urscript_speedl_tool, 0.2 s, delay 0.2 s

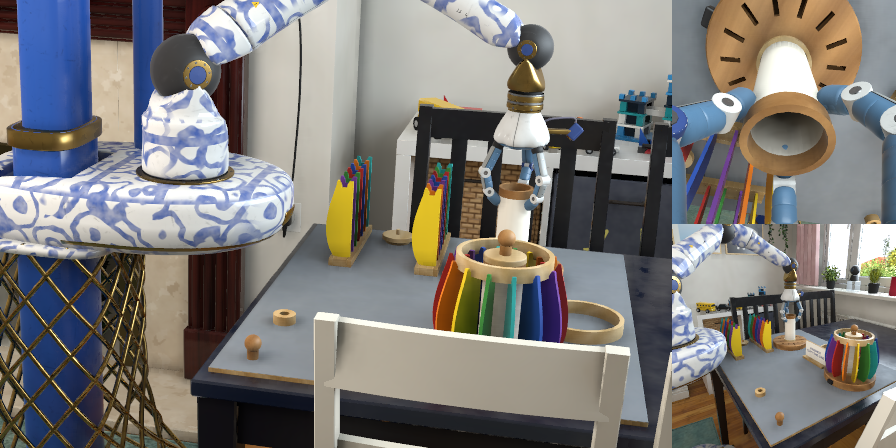R 323 490 1783, -1 100 -1, -43 -1 -90, 47, tips 0 -29 146, 28 17 146, -28 16 146. Base. Camera 640, 1 29 96, 100 -4 0

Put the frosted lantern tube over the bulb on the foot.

speedl(in_tool([0.001, -0.002, 0.000, 0.00, 0.00, 0.00]), a=5)
rq_move(165)
set_thumb([0.000, -0.036, 0.003])
set_index([0.048, 0.026, 0.014])
set_middle([-0.048, 0.025, 0.014])
set_base([0.000, 0.000, 0.00])
